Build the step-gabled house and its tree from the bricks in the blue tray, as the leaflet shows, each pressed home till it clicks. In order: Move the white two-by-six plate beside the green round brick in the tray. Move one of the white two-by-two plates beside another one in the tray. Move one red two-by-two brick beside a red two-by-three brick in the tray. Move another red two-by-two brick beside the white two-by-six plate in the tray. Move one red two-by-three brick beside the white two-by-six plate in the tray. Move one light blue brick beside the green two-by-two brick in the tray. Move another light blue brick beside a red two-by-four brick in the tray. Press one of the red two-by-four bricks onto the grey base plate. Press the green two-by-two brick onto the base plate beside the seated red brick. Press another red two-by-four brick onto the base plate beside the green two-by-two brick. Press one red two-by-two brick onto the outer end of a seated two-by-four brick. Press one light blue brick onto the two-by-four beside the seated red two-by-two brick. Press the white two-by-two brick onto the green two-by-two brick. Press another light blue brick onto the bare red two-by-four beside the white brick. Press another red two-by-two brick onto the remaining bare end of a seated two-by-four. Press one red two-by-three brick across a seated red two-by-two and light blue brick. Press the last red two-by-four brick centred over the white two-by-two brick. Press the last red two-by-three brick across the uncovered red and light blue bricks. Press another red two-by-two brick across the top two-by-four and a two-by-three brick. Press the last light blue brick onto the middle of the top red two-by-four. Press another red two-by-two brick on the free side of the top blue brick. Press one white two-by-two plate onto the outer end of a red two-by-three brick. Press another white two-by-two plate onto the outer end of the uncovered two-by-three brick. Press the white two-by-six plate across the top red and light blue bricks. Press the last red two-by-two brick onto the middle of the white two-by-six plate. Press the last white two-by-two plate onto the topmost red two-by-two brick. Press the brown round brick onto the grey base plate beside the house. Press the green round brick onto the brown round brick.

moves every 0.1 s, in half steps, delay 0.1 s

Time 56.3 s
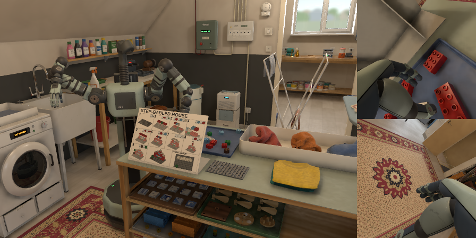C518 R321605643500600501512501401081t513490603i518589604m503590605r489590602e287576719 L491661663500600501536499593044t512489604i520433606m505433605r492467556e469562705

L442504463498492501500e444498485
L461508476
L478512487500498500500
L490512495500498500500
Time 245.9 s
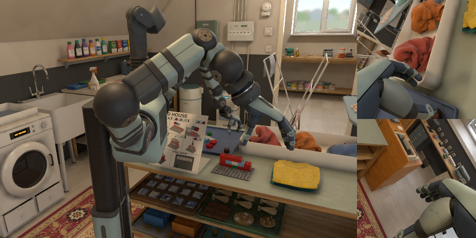C518 R549567400499600500599501489081t513490603i518589604m503590605r489590602e468539384 L570635607501600501410501457043t513489604i520433605m505433605r492466555e517527581

L477504590500540500500
L471508588500540500500
L468514585500538500500
L463520582500538500500
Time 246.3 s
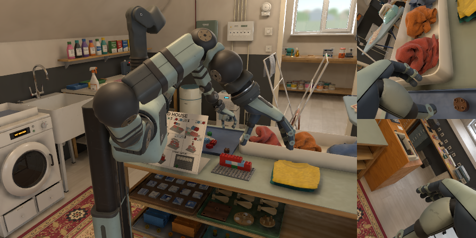C518 R549567400499600500599501489081t513490603i518589604m503590605r489590602e468539384 L565636624500600500402500481043t513489604i520433605m505433605r492466555e509534598

L460526577500538500500
L459536571500538500500
L458548566500538500500
L460560555500538500500
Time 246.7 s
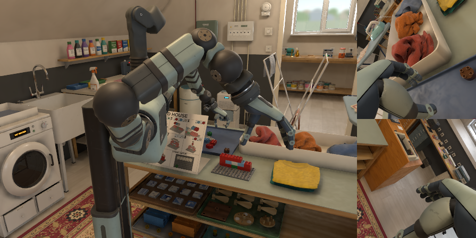C518 R549567400499600500599501489081t513490603i518589604m503590605r489590602e468539384 L557643640500600500401500510043t513489604i520433605m505433605r492466555e504548611

L467568543500536500500
L477568528500532500500
L487562515500526500500
L494548505500520500500
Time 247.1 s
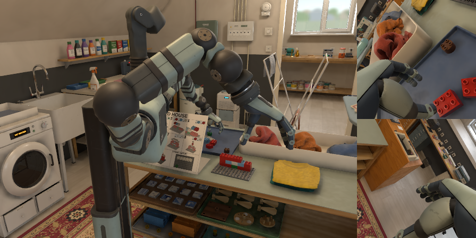C518 R549567400499600500599501489081t513490603i518589604m503590605r489590602e468539384 L551657649500600500407500535043t513489604i520433605m505433605r492466555e499567620

L496530502500512500500
L498514499501506498500
hold
L498502499500500500500
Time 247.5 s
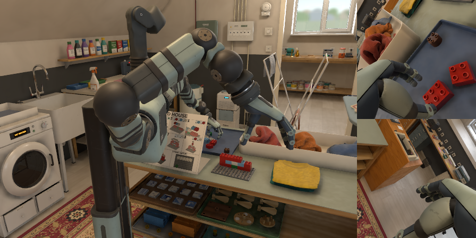C518 R549567400499600500599501489081t513490603i518589604m503590605r489590602e468539384 L550662649500600500410500543043t513489604i520433605m505433605r492466555e498572621

hold
hold
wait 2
L500500497
L501500496
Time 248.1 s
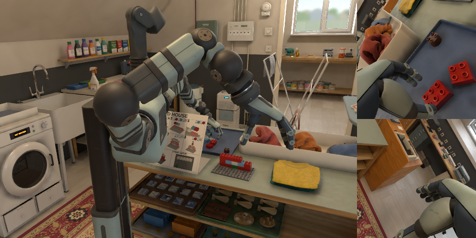C518 R549567400499600500599501489081t513490603i518589604m503590605r489590602e468539384 L550662650500600500410500543043t513489604i520433605m505433605r492466555e498572621

hold
hold
hold
L496506499
L494512498500498500500
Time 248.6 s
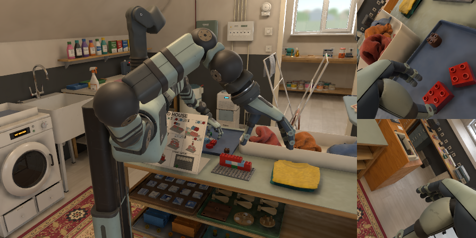C518 R549567400499600500599501489081t513490603i518589604m503590605r489590602e468539384 L551662649500600500410500543043t513489604i520433605m505433605r492466555e498572621

L497520498
L497526498
L498528499
L498524499
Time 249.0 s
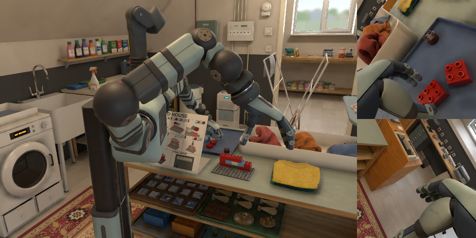C518 R549567400499600500599501489081t513490603i518589604m503590605r489590602e468539384 L550667649499600500409500542043t513489604i520433605m505433605r492466555e497576622

L500516500
L500510500
hold
hold
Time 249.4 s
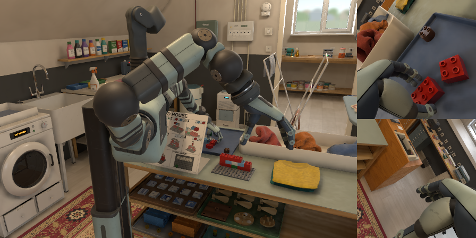C518 R549567400499600500599501489081t513490603i518589604m503590605r489590602e468539384 L550670649499600500409500542043t513489604i520433605m505433605r492466555e496578622

hold
Lt500496500i500503500m501503500
Lt500495500i500505500m501504500
Lt500495500
Lt500496500i500504500m500504500
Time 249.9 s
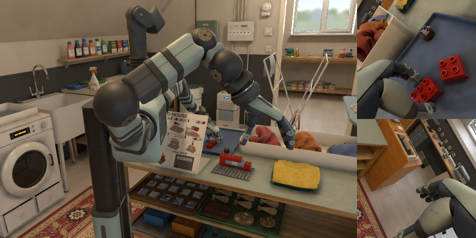C518 R549567400499600500599501489081t513490603i518589604m503590605r489590602e468539384 L550670649500600500409500542036t513485604i520437605m506436605r492466555e497578622

Lt500496500i500504500m500504500
Lt500496500i500504500m500504500
Li500504500m500504500
L498502499t500501500i500499500m500504500
Lt500496499i500501500m500501500
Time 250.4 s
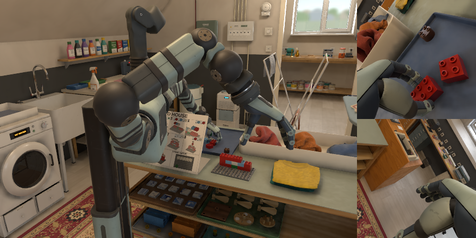C518 R549567400499600500599501489081t513490603i518589604m503590605r489590602e468539384 L550670649500600500409500542029t513483605i520441605m506441605r492466555e497577622

Lt501488498i499504499m499503499r500500498
Lt501481495i499508498m499506497
Li499508498m499507497r500500497
Lt501482495i499510498m500509497
Lt501483496r500500498
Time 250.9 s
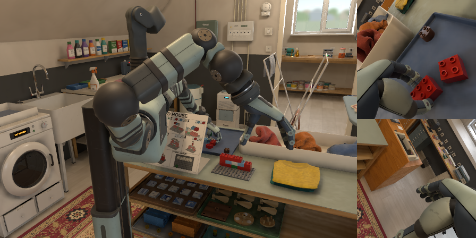C518 R549567400499600500599501489081t513490603i518589604m503590605r489590602e468539384 L550670649500600500409500542027t513480604i520441605m505441604r492466552e497577622

Lr500500498
Lr500500498
hold
L500496500i499509498r500500498
L500484500
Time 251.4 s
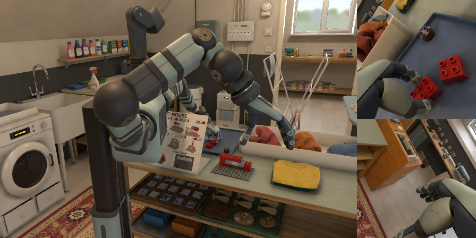C518 R549567400499600500599501489081t513490603i518589604m503590605r489590602e468539384 L550670649500600500409500542026t513481604i520441605m505441605r492466550e497577622

L501464498501496498500
L504440495500488500500r500499498
L514426488500478500500
L530424475500468500500
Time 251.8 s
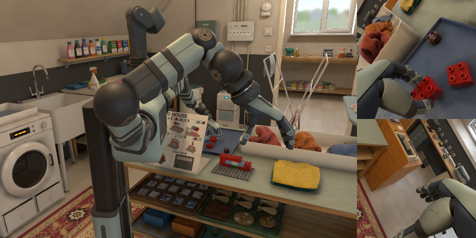C518 R549567400499600500599501489081t513490603i518589604m503590605r489590602e468539384 L552658648500600500406500534026t513480604i520441605m505441605r492465548e501565619

L544434460500462500500
L549448446500460500500t501482495r500499499e528412451
L549462435499462502500e526424450
L548472426499462502500
